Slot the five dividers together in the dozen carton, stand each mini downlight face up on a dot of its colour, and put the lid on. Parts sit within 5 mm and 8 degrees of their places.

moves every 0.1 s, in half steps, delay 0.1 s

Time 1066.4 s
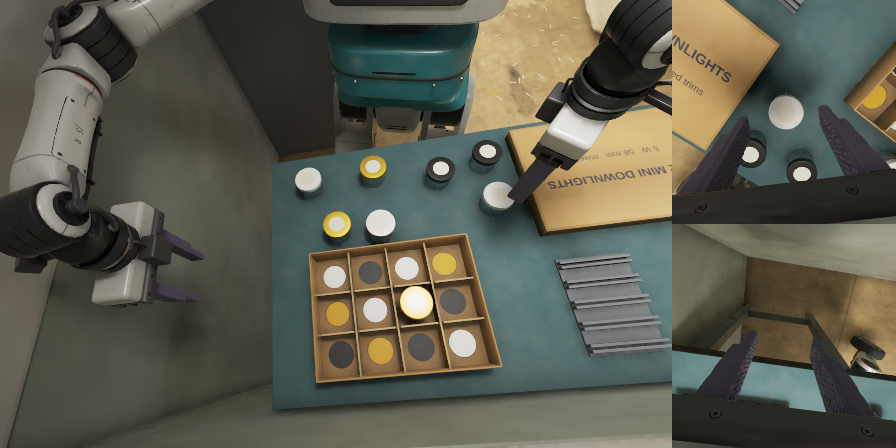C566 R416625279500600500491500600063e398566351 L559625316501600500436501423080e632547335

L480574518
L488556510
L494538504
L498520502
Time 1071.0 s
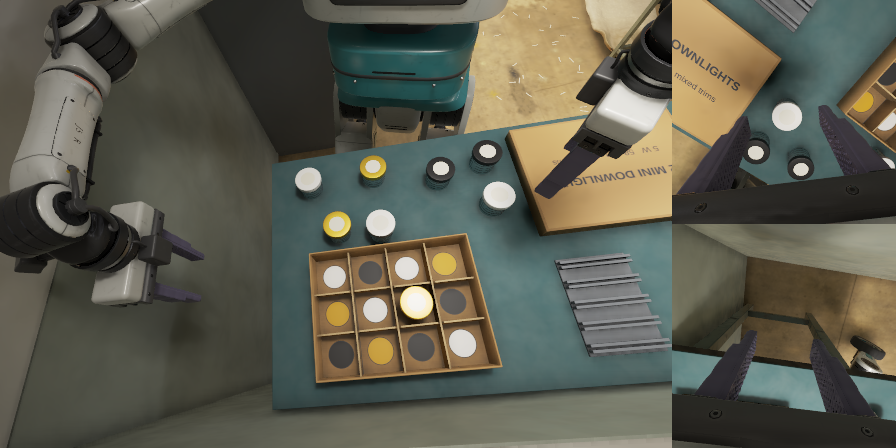C566 R416625279500600500491500600063e398566352 L565609311499600500436499423080e635547340

L506482494
hold
L500500500
hold
L498504502
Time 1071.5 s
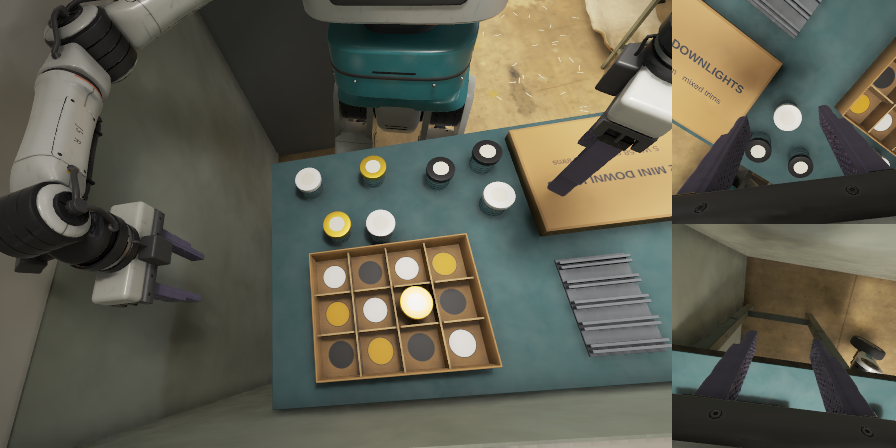C566 R416625279500600500491500600063e398566352 L566606310500600500436500423080e635546340

L494516506
L488532510
L478552516
L470570525e486500480
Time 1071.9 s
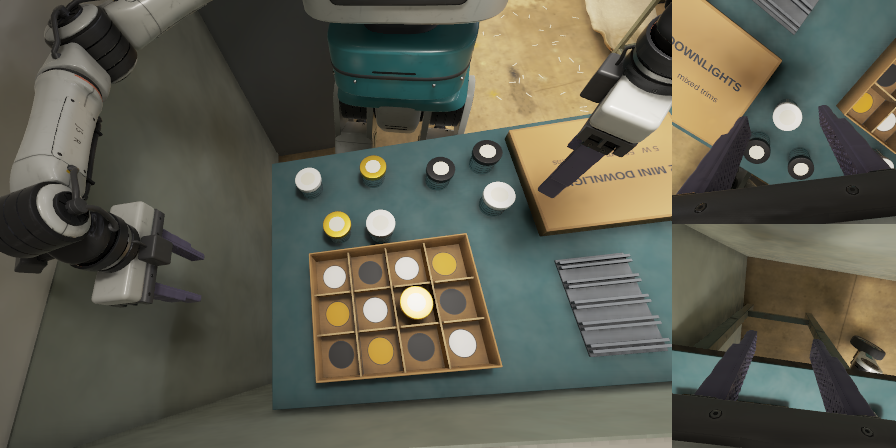C566 R416625279500600500491500600063e398566352 L564611312500600500436500423080e635546340

L466584529e480500472
L465590531e471506462
L470586527e473512462
L478574518e477514468
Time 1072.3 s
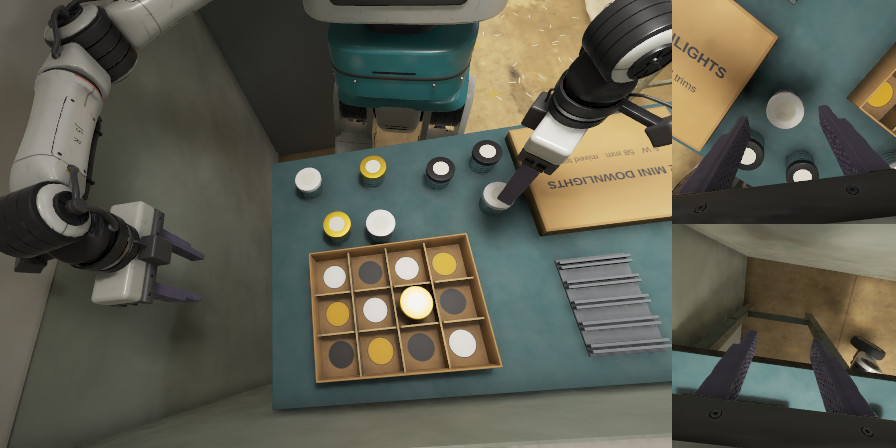C566 R416625279500600500491500600063e398566352 L557629318501600500436501423080e630547333

L488556510
L496538504
L498520500e500518494
hold
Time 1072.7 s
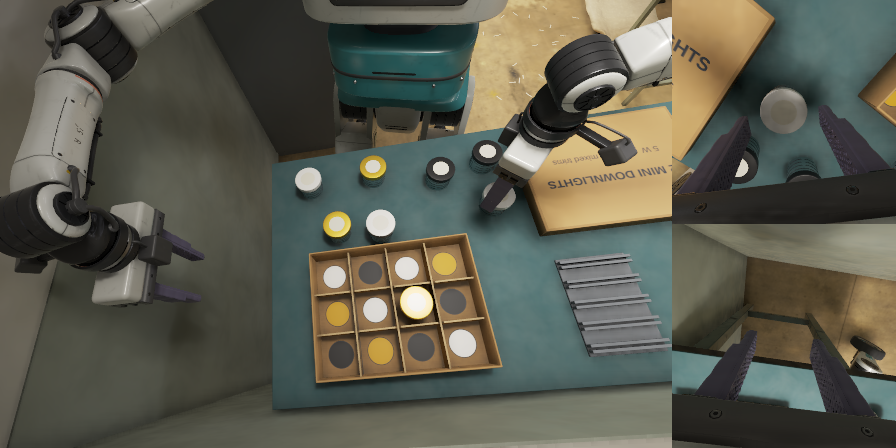C566 R416625279500600500491500600063e398566351 L555641320500600500436500423080e626550327

hold
hold
L506484496
L512466492
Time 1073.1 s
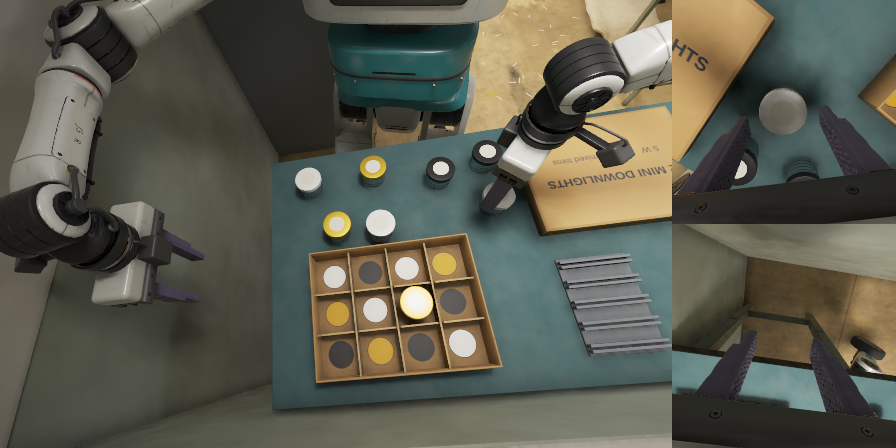C566 R416625279500600500491500600063e398566352 L555641320500600500436500423080e626551327

L518446486
L522430480
L528414476
L532406473
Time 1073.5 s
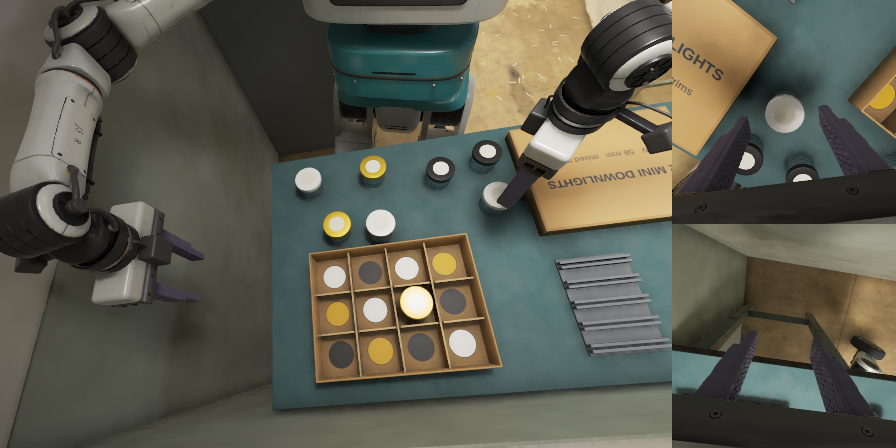C566 R416625279500600500491500600063e398566352 L559627316500600500436500423080e631550333

L530412475e514482528
L526426480
L520446486
L512464490
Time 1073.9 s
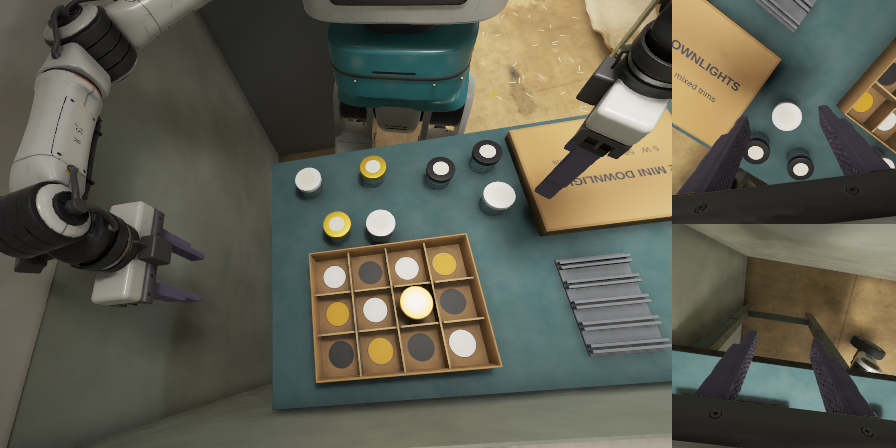C566 R416625279500600500491500600063e398566352 L565609311499600500436500423080e635547340

L506482494
hold
hold
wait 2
L494514506
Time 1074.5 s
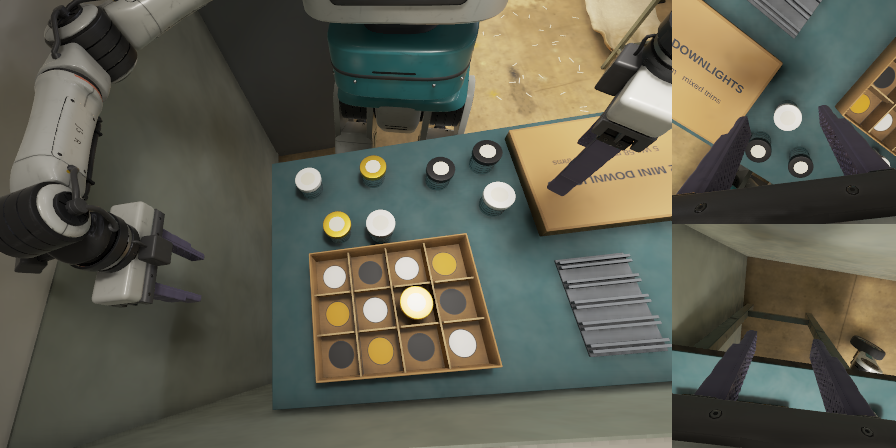C566 R416625279500600500491500600063e398566352 L566606310500600500436500423080e635546340

L486532512
L478554518
L470570523
L464584529e477502470
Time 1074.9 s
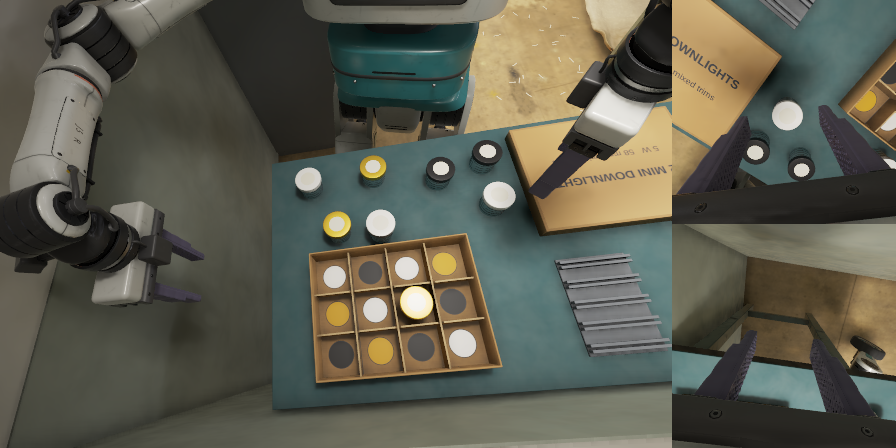C566 R416625279500600500491500600063e398566352 L563615313500600500436500423080e634547338

L465592531e473502464
L472586524e471510464
L480574516
L488556510
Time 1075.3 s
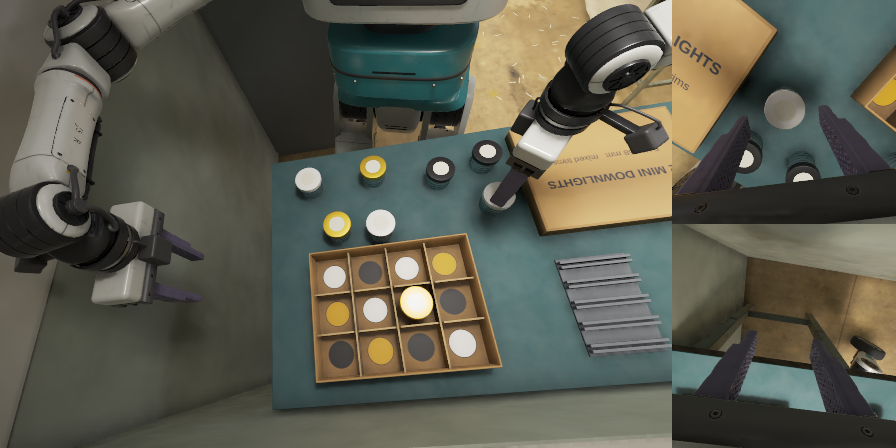C566 R416625279500600500491500600063e398566352 L556634319501600500436501423080e628548331

L494538506
L498518502
L500506500
hold
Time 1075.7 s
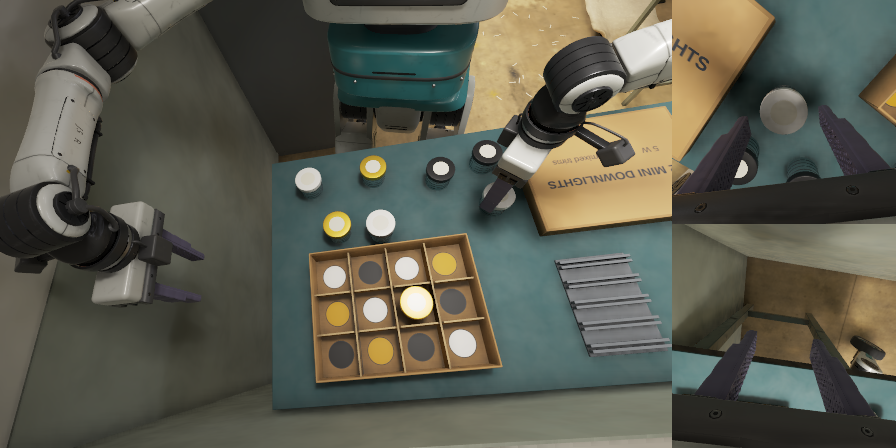C566 R416625279500600500491500600063e398566352 L555641320500600500436500423080e626551327

hold
L504484494
L510466490
L518446486
L524430482
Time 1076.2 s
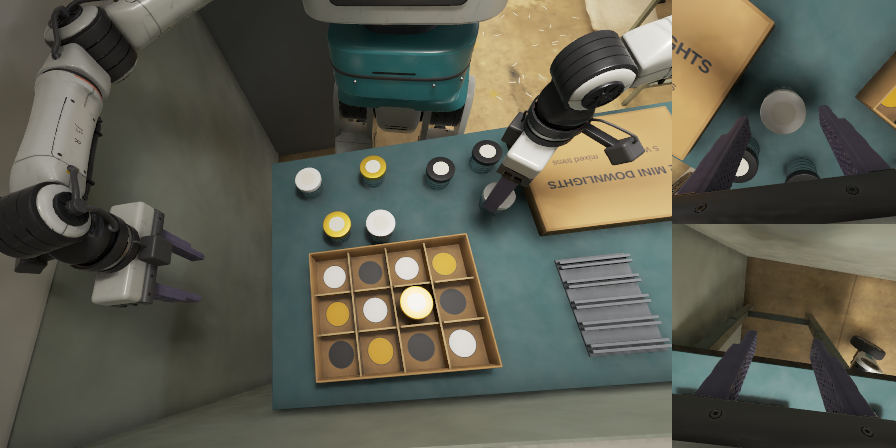C566 R416625279500600500491500600063e398566352 L556637319500600500436500423080e628551329

L530414475e523482538
L532406473
L530412475
L526426480
